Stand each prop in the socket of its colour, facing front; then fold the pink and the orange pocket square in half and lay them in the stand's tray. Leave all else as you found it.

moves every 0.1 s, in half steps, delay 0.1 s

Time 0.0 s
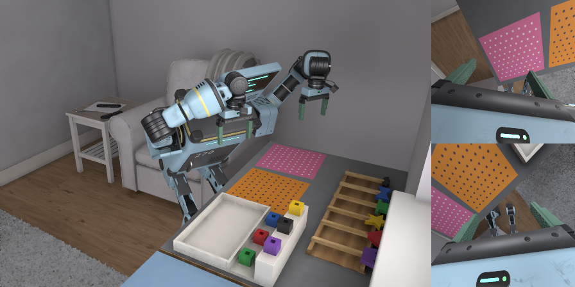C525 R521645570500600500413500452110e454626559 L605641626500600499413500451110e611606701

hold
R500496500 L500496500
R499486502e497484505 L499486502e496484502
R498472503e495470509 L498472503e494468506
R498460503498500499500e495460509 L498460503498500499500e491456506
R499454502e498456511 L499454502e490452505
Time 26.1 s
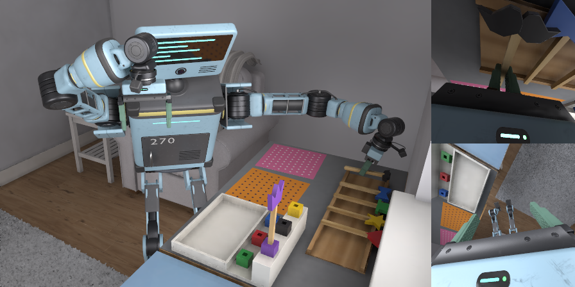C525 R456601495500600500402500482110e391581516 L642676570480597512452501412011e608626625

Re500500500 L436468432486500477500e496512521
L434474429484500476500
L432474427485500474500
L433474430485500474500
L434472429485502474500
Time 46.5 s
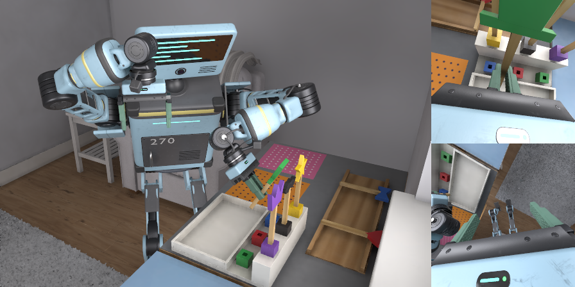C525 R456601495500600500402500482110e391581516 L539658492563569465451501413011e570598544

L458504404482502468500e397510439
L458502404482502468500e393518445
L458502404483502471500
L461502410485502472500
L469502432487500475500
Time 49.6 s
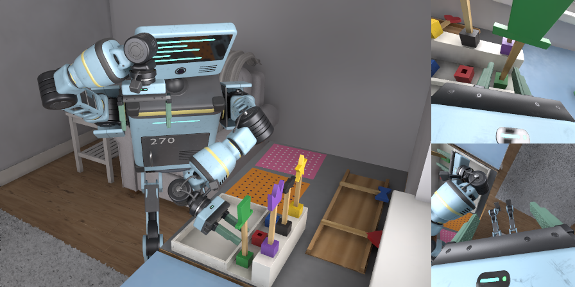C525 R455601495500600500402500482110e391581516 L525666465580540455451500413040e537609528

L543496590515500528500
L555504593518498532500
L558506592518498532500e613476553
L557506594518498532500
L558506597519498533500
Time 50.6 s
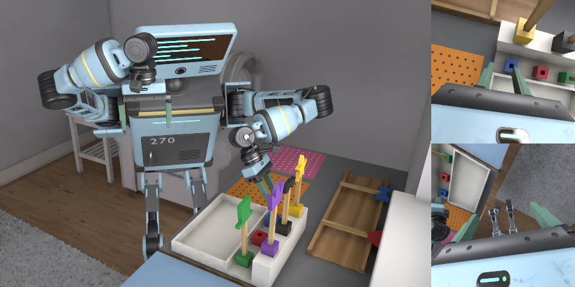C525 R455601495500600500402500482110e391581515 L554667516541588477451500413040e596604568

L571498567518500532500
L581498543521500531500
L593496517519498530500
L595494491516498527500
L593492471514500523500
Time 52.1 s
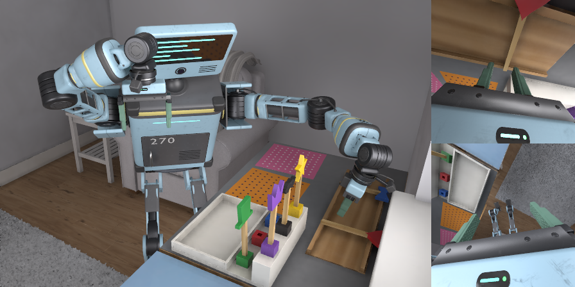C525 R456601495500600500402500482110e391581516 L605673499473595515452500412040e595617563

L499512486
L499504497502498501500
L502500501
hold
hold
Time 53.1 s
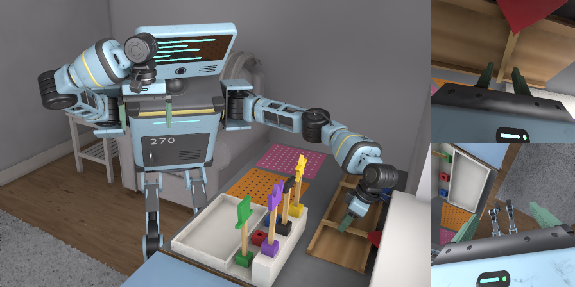C525 R456601495500600500402500482110e391581516 L605686496470594517452500412040e590624557

hold
L500500500
L500500500501500498460
hold
L500500500500500500500
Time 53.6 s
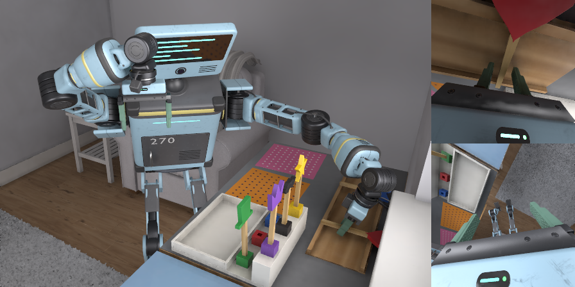C525 R456601495500600500402500482110e391581516 L605687496471594517452501412025e590625557

hold
hold
hold
L500496500
L500476500
L501454503499500497500
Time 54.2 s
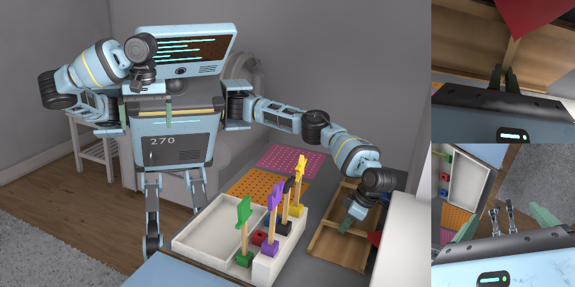C525 R456601495500600500402500482110e391581516 L605686496470594516452500412011e591624557

L501442517495500492500e530452547
L500442531491500485500e547450572
L499446539490500482500e544458581
L494450543489502477500e539468585
L488454546486502473500
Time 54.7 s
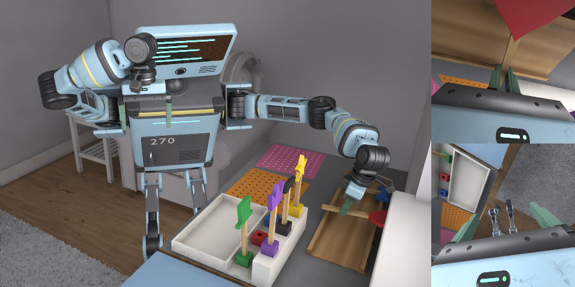C525 R456601495500600500402500482110e391581516 L605671503482598510452500412011e601612575

L473462547485500472500
L457470544485500472500
L440476543483502471500
L430478541482502468500
L425478541484502469500
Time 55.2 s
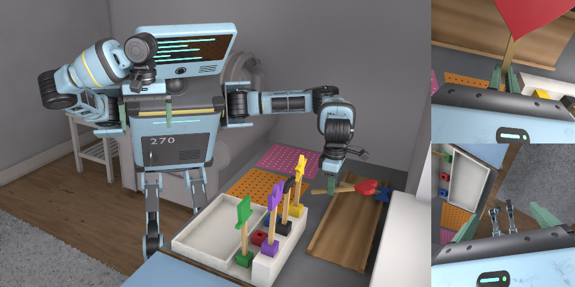C525 R456601495500600500402500482110e391581515 L595662515511599494452500412011e607611594

L424478540484502469500
L424480531482500468500
L426482520482500468500
L428488503484502469500
L431492486484502469500
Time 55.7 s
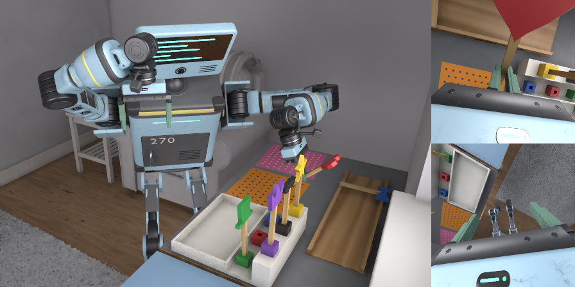C525 R456601495500600500402500482110e391581516 L575656523540589478451500413011e605607588

L434496466482500468500e452458395
L434500447482500468500e435462380
L436504432482502468500e423476377
L439508420481502470500e408482382
L441510412481502470500e396484391
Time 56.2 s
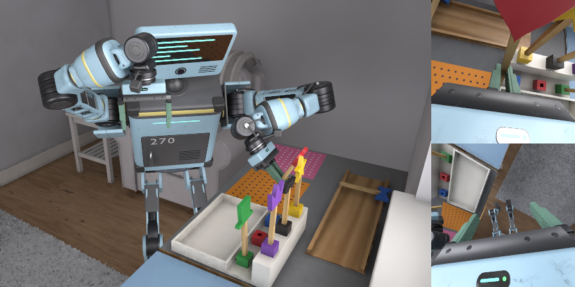C525 R455601495500600500402500482110e391581516 L556656510564568464451500413011e586599557

L440510411483502471500e386480404
L440508414483502471500e382486418
L444506416483502471500e386504430
L453506431487502475500
L465502450490502482500
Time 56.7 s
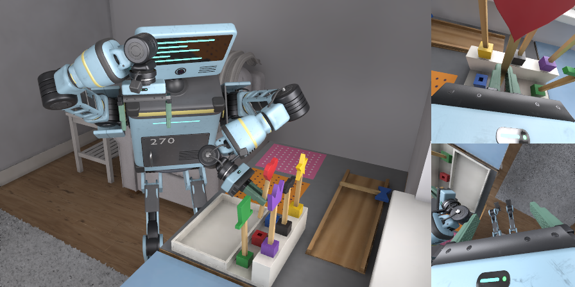C525 R455601495500600500402500482110e391581516 L540659487580540455451500413011e556599536

L480502471495500490500
hold
hold
hold
hold
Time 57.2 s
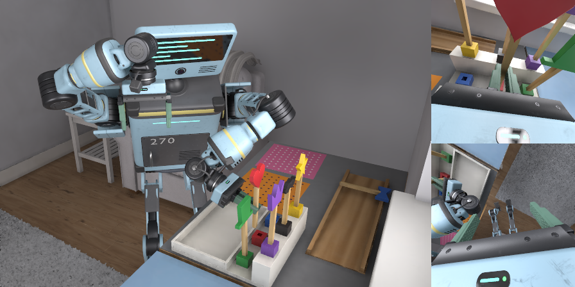C525 R456601495500600500402500482110e391581516 L537659482582534454451500413011e551600534

L515508491499500502500
L528516482501500503500
L523522486
L508524495
L501528498
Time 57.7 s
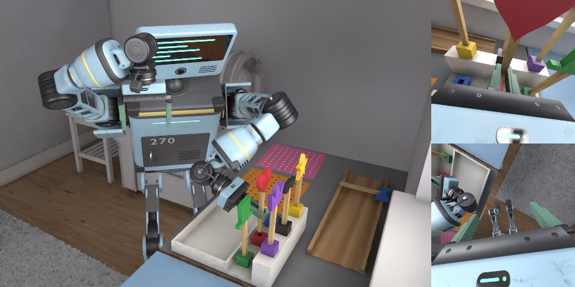C525 R456601495500600500402500482110e391581516 L541663479582535454451500413011e554603534

L500532500e491518492
L500534500e493518493
L500534500e493518493
L500522500
hold
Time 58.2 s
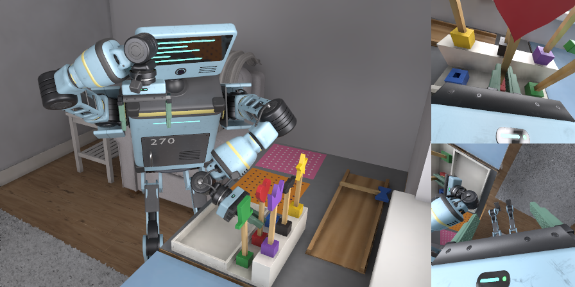C525 R456601495500600500402500482110e391581516 L541671479582534454451500413011e552608532

hold
hold
L500502500499500502519
hold
hold
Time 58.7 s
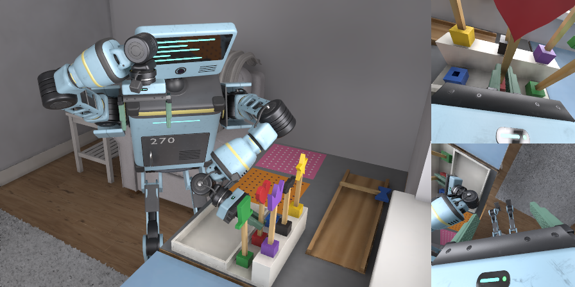C525 R456601495500600500402500482110e391581516 L541672479582535454451499413025e552608532

hold
L496498502500500500510
L482484510
L472470523502500501500
L488468546506500509500
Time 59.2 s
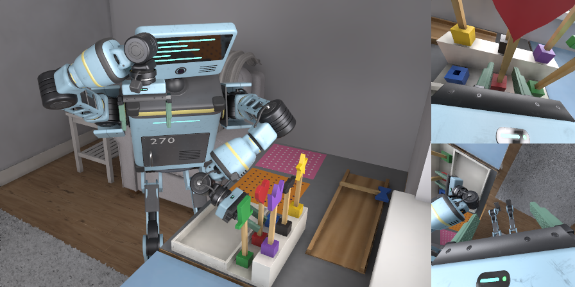C525 R456601495500600500402500482110e391581516 L538669481581535453451499413040e551606532

L515474568512500519500e562466533
L544488577515500528500e592470552
L562500578519498533500e610476570
L575506577521498534500e620488588
L580506573519498533500e619496604
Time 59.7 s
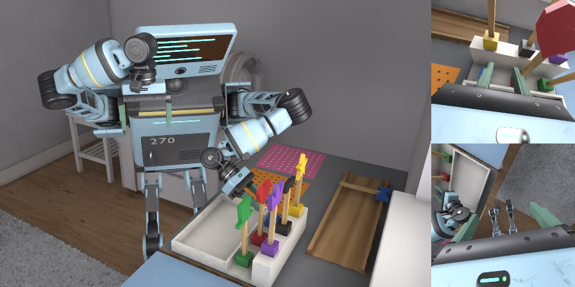C525 R456601495500600500402500482110e391581516 L547665499571558460451500413040e577599548

L583510568518498532500e612508616
L583514563519500533500
L585512557519500533500e594546638
L590512556518498532500
L591514554518498532500
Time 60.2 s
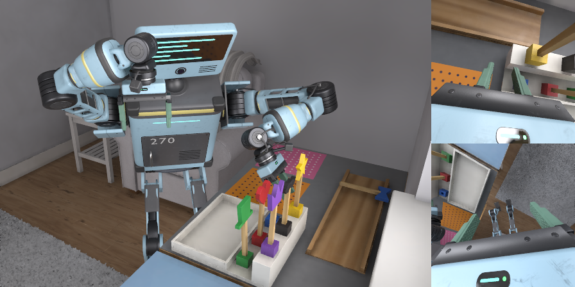C525 R456601495500600500402500482110e391581516 L570668517548583472451500413040e604608583

L591514551519500530500e538558625
L592514552519500530500
L591512554519500530500
L590510553518500532500
L588510552519500530500
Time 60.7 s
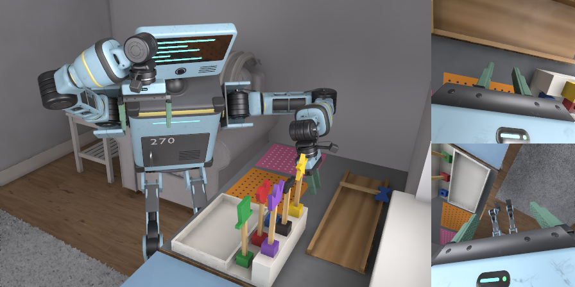C525 R456601495500600500402500482110e391581516 L596671531521597488451499413040e610621612

L589510550519500530500
L590510553519500530500
L590508553519500530500
L588506552519500530500
L587506549517500529500
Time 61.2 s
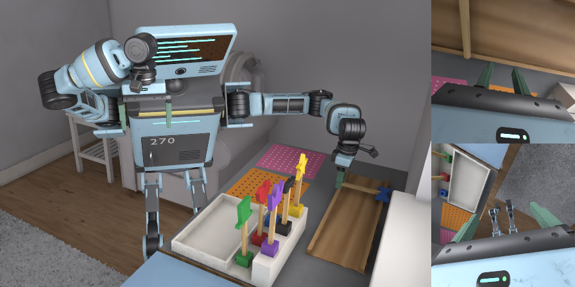C525 R456601495500600500402500482110e391581516 L623674547487599506451500413040e609623617

L584506547516498527500
L566504538515500521500
L547502527509500515500
Re500500500 L525502513506500506500e499488478
hold
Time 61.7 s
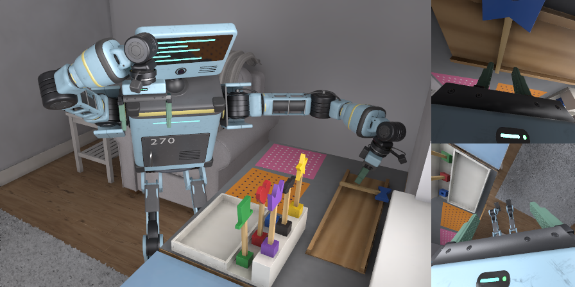C525 R456601495500600500402500482110e391581516 L638675556469594516452499412040e610621609

hold
hold
L499514502
L498530503500498500500
L495542504
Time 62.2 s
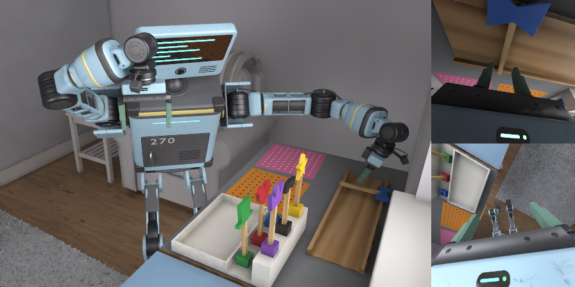C525 R455601495500600500402500482110e391581516 L638678556470594517452500412040e610621609

L496544502
L499538502
L499530502
L500516500
L500504500
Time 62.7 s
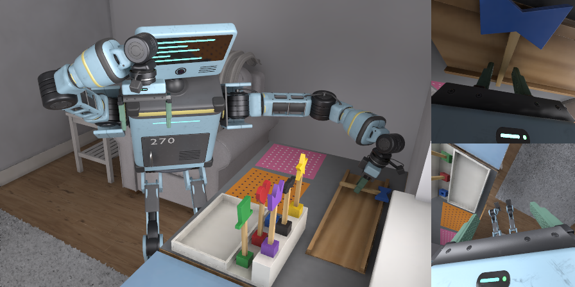C525 R456601495500600500402500482110e391581516 L637687557470594517452500412040e610623609

hold
L500500500500500500460
hold
hold
hold
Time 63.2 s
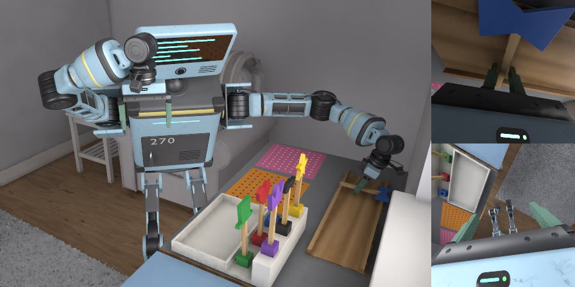C525 R456601495500600500402500482110e391581516 L637687557470594516452500412012e610623609

hold
hold
L500496500
L498476499
L493454496498500496500
L474448484492500486500
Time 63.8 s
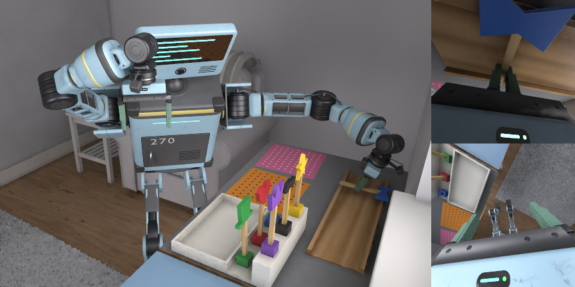C525 R456601495500600500402500482110e391581516 L637684556470594516452500412011e610622611

L452452471488500478500
L439464462485500472500
L434476459482500468500
L432480458481500470500
L432480458481502470500
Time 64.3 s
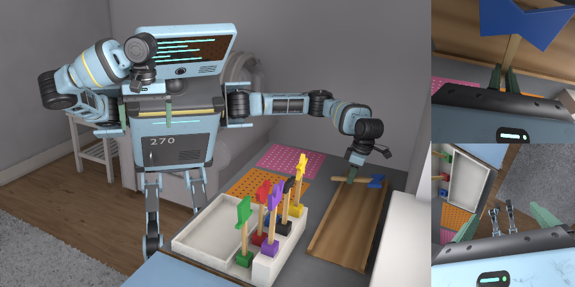C525 R455601495500600500402500482110e391581516 L623673547495600503452500412011e609625621

L433480456482502468500
L433480456482500468500
L432478458481500470500
L432476458481502470500
L432476458482502468500
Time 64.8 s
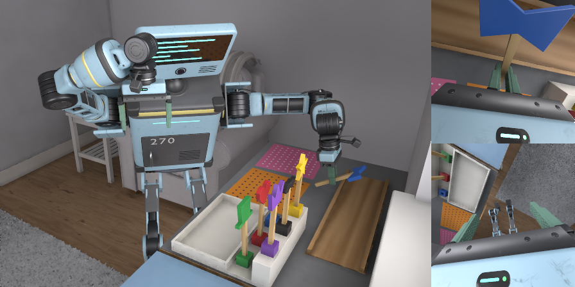C525 R456601495500600500402500482110e391581516 L602667535528595484452500412011e609623616

L432476458482500468500
L432476458482500468500e497468425
L432474458482500468500
L434472459482500468500
L431474460482502468500e473460392
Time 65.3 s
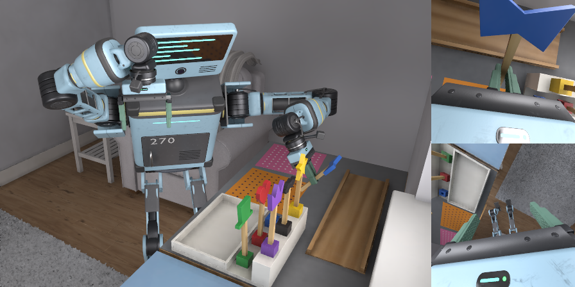C525 R456601495500600500402500482110e391581516 L585660524552580471452500413011e608614594

L431472460482502468500e459458383
L431472460482500468500e449458381
L426482457482500468500e430454374
L422490454482500468500e406446371
L422502452483500471500e385442377
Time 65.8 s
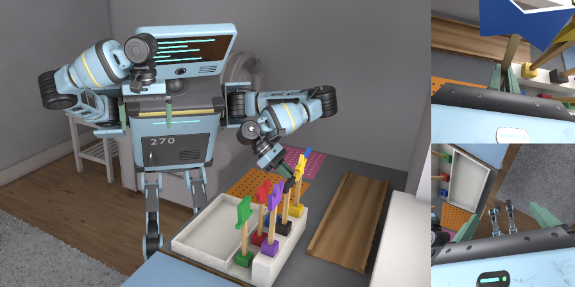C525 R456601495500600500402500482110e391581516 L565654513573554459451500413011e590602561

L424518455485502474500e368452390
L439522465489502479500e391476418
L459520475493500489500e426494449
L480514487496500495500e459498475
hold
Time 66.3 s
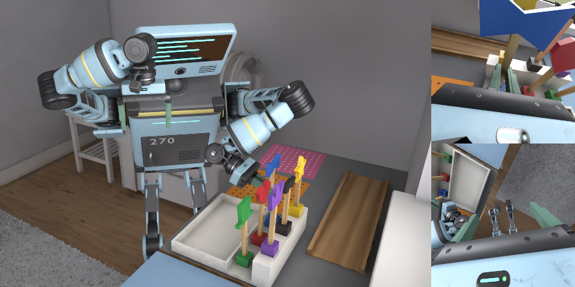C525 R455601495500600500402500482110e391581516 L549658504582534454451500413011e565595542

hold
hold
L514510490502500501500
L527518484
L522524488
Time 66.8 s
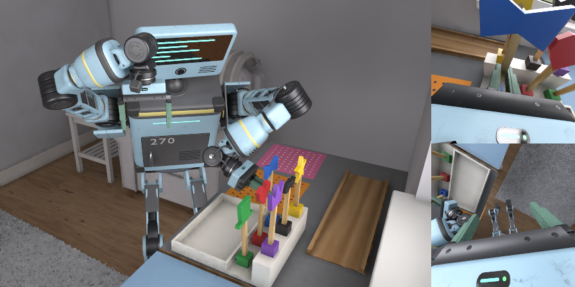C525 R455601495500600500402500482110e391581516 L552661502582535454451500413011e567596543

L509526494501500503500
L501528498
L500532500500500500500
L500534500e491518488
L500534500
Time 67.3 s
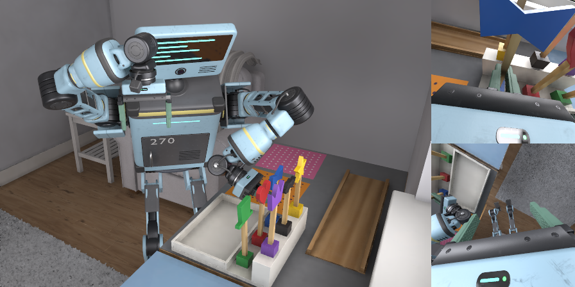C525 R456601495500600500402500482110e391581516 L553668501582535454451500413011e567602540

L499520502
L499508502
hold
hold
R504502500500506500460 L500502500500500500519
R508504502500510500460 L497500501500500500529
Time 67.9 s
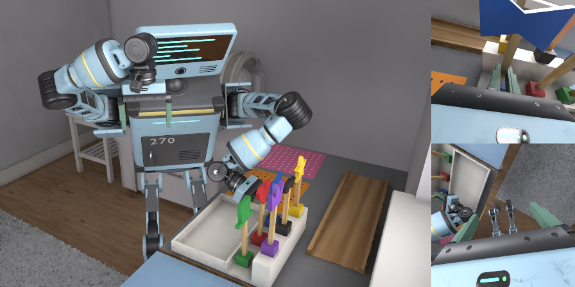C525 R456601495500600500402500483110e391581516 L553672501582535454451500413011e566603539

R511504505500514500460 L483486508
R514504504500516500460 L464470516501502498512
R516506505500518500465 L438460516505508496500e461470488
R516508505500520500500 L419460509510516495500e439458484
R516508505500522500500 L405466498515522495500e421450484
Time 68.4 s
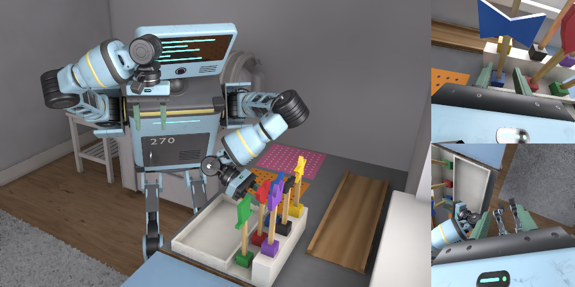C525 R460603496499600500400499500044e393580516 L540664504579535450445504416044e557598537

R517508506500524500500 L401476488520526494500e416450488
R517508506500522500500 L401480486520530494500e424462493
R517510506500522500500 L401480486520530494500e439476495
R518508504500524500500 L411478485520530494500e451480500
R518508504500524500500 L421480487520530494500
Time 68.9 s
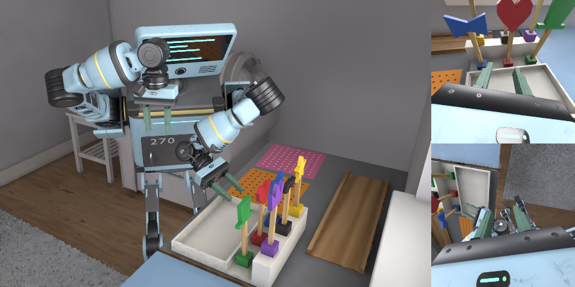C525 R464605498499600500402499519044e397579516 L516658501568541439428521434044e538588535

R519508507500522500500 L442480488520530494500
R519508507500522500500 L463482491520530494500
R518508504498522499500 L485480493520530494500
R518508504500524500500 L503480495520530494500e551484520
R517508506500524500500 L515480495520530494500
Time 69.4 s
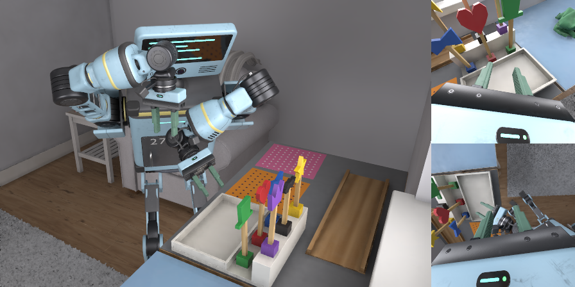C525 R469607499499600500408500540044e400579516 L505653499551550430414536463044e542583539

R520508505500522500500 L523482498520530494500
R517508506500522500500 L524480499520530494500e582500532
R517506506500524500500 L524480499520530494500e594524527
R518508504500524500500 L526482500520530494500e592540526
R518508504501522498500 L526482500521530492500e579530532
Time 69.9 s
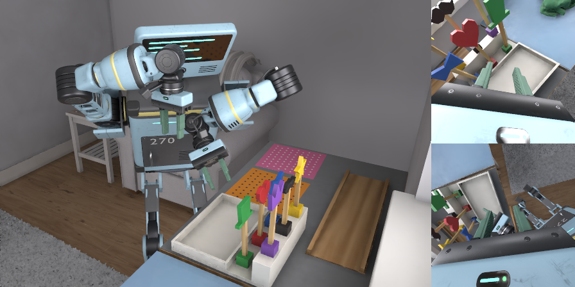C525 R474609501499600500420499560044e404578517 L511647498534561428411545496044e565585547

R517508506501522498500 L526482500521530492500e572528535
R517508506500522500500 L526480500520530494500e563524539
R520508505500522500500 L526482500520530494500e559524538
R518508504500524500500 L526482500520530494500e552530534
R517508506500524500500 L526482500521530492500e543520533
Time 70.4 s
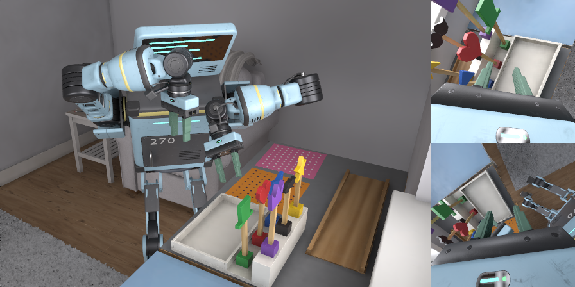C525 R479611502500600500435500576044e408577518 L518642498518573434418548530044e582593557

R517508506500522500500 L528480501521530492500
R517508506500522500500 L525480501520530494500
R517508506500524500500 L527480502520530494500
R518508504500522500500 L527480502520530494500
R518508504500522500500 L527482502521530492500
